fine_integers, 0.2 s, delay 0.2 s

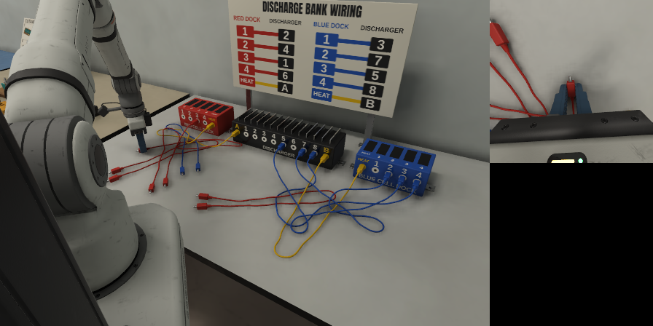R 668 -14 775, -1 0 -100, 99 15 -1, 13. Base. Camera -309 -173 1316, 82 -15 -56, -21 -98 -4
66802,-1371,77545,-20454,-23758,27,1284,0,0,0

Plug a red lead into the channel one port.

66671,-1845,79115,-20556,-23667,28,0,-14,-1,0
